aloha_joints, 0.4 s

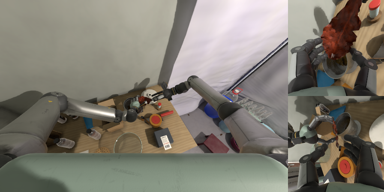R joints 48 31 -55 59 -72 28 144, 554 -79 212, -11 88 -46, 69 -27 -67, 43, tips 0 -31 145, 23 29 147, 0 30 147, -23 29 147. L joints 62 31 -119 108 19 -66 125, 541 41 172, 77 -15 -62, -61 -48 -63, 70, tips 0 48 145, 23 -44 147, 0 -40 147, -23 -30 147. Torso joints 933. Base. Head 0 54. Camera 129 -1 849, 58 0 -82, 0 -100 0
[1.090, 0.536, -2.072, 1.879, 0.334, -1.151, 2.184, 0.56, 0.000, 0.048, 0.145, 0.023, -0.044, 0.147, 0.000, -0.040, 0.147, -0.023, -0.030, 0.147, 0.831, 0.549, -0.955, 1.029, -1.256, 0.486, 2.521, 0.34, 0.000, -0.031, 0.145, 0.023, 0.029, 0.147, 0.000, 0.030, 0.147, -0.023, 0.029, 0.147, 0.933, 0.000, 0.000, 0.000, 0.000, 0.951]

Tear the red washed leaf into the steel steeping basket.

[1.090, 0.536, -2.073, 1.879, 0.335, -1.152, 2.184, 0.44, 0.000, 0.030, 0.144, 0.023, -0.035, 0.147, 0.000, -0.029, 0.146, -0.023, -0.020, 0.145, 0.798, 0.478, -0.956, 1.010, -1.200, 0.436, 2.537, 0.28, 0.000, -0.027, 0.144, 0.023, 0.025, 0.146, 0.000, 0.026, 0.146, -0.023, 0.026, 0.146, 0.933, 0.000, 0.000, 0.000, 0.000, 0.951]
